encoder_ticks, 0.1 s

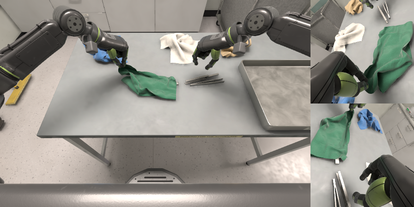R joints 89 52 -94 92 104 -50 -26, 531 -184 907, 1 1 -100, 50 87 1, 17, tips 15 24 124, 15 69 125, 6 44 74, -10 40 66, -22 39 59. L joints 67 42 -62 92 84 -66 -17, 536 131 904, 0 -1 -100, -50 87 -1, 0, tips 13 -41 125, 17 -51 126, 7 -45 63, -10 -43 56, -22 -42 51. Torso joints 372. Base. Head 0 58. Camera 92 0 1326, 53 0 -85, 0 -100 0
3061,2638,983,3097,3231,1475,1757,17,15,24,124,15,69,125,6,44,74,-10,40,66,-22,39,59,2814,2521,1342,3090,3000,1293,1855,0,13,-41,125,17,-51,126,7,-45,63,-10,-43,56,-22,-42,51,372,0,0,2048,2047,2708

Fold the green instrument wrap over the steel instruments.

3060,2627,979,3102,3216,1484,1783,17,15,24,124,15,69,125,6,43,74,-10,40,66,-21,39,60,2814,2520,1342,3089,3000,1293,1855,0,18,-72,110,22,-22,110,7,-44,63,-10,-43,55,-21,-41,51,372,0,0,2048,2047,2708
